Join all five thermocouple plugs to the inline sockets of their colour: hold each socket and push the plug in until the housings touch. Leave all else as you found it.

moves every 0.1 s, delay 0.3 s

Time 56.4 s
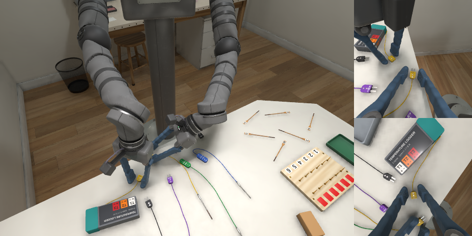C546 R468650324496599487406500534026e434576407 L475648347423561482478500597026e550601438

hold
hold
L500503500500500499482
hold
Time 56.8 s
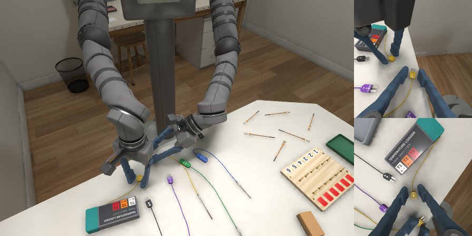C546 R468650324495599487406500534026e434576407 L475648347423561482477500597026e550601438

hold
hold
hold
R500495500 L500495499
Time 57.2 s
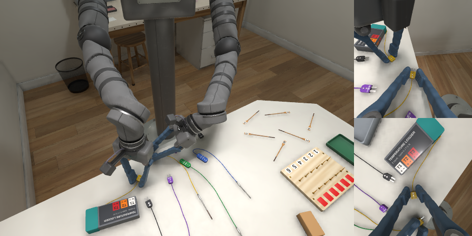C546 R468650324496599487406500534015e434576407 L475648347423562482477500597014e550601438

R498489500500502500500 L500487498500499500500
R493484500500509499500 L497474492499495499500
R487483500499518497500 L494467486498490498500
R483487500499526496500 L490471479497486497500
R480491499499531495500 L490480476496484497500
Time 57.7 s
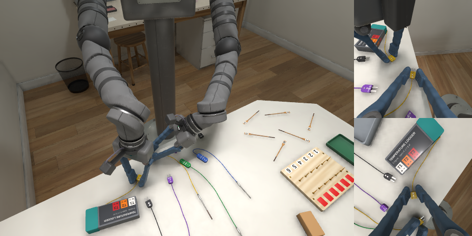C546 R468649324496599487406500535015e433577407 L475647347423562482477500597014e550601438

R480495499499531495500 L489492476496484497500
R481498499499528496500 L490502478496485497500
R486501500499523497500 L491510481497487498500
R490502501499518498500 L493516485497489498500
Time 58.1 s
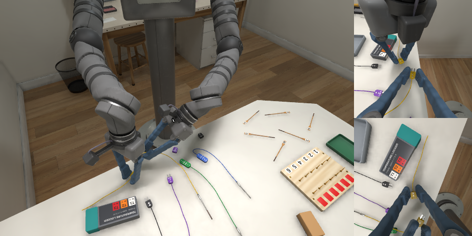C546 R463644324496599486419505559015e427578407 L472637340429564469463504593014e551600437

R498502503499512498500 L495514489498493499500
R504502505500506499500 L495510494
R505501505e498501500 L497505497
hold
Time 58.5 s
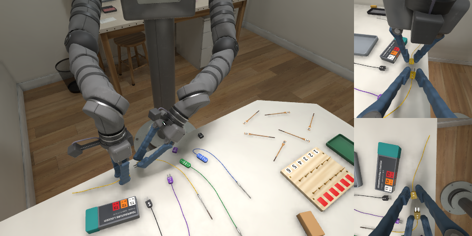C546 R457644324496599486441509580015e422581408 L469639333437564456449508586014e547601437

hold
L500500500
hold
L500500500500499500500
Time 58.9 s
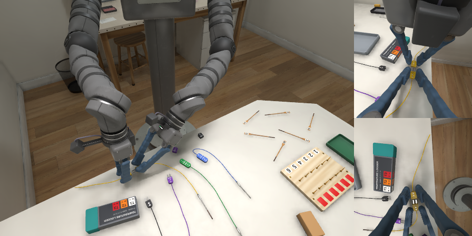C546 R459644325496599486446510583015e421582408 L468642332439564454446510584014e544601437

L500499500
L499499500500498500500
L498499499
L497500498
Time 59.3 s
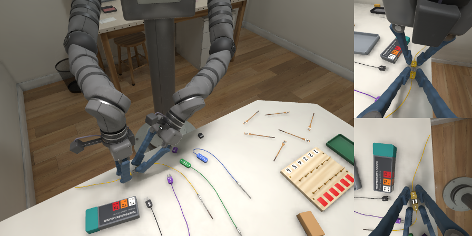C546 R459644326497599486446510583015e421581408 L468642332439564453446510584014e544601437

L497500498
L497500498
L497500498
L497500498
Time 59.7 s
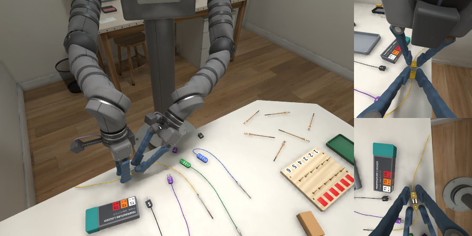C546 R459644326497599486446510583015e421581408 L467642331440564452445510583014e544601437

L497500498
hold
hold
hold
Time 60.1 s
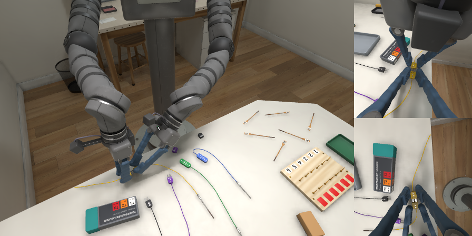C546 R458644325496599486446510583015e421581408 L466642331440564453445509583014e543600437

hold
R503500501 L498500498
R505500502 L495499498
R507500503 L494499497
